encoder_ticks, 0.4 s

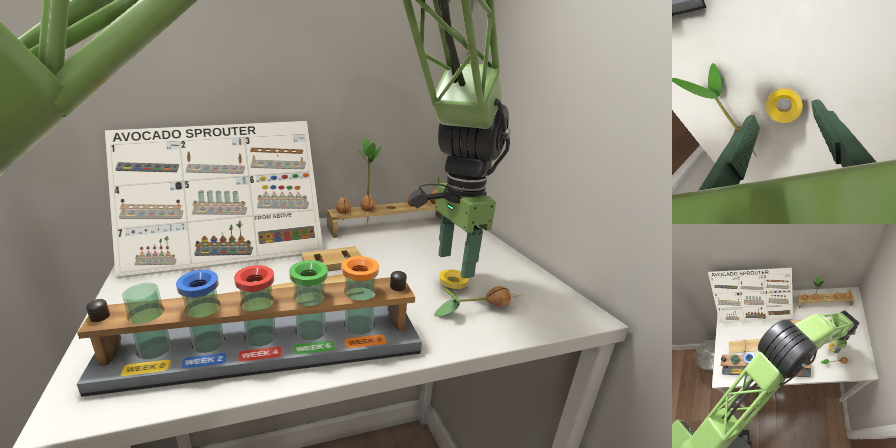R joints 5 51 87 0 42 39, 962 -84 48, 0 0 -100, 70 71 0, 70. Torso joints 680. Base. Camera 310 -217 402, 79 47 -40, 51 -86 -1
2108,2626,3041,2049,2527,2496,70,680,0,0,2048

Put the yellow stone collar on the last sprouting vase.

2109,2642,3042,2050,2510,2495,70,680,0,0,2048
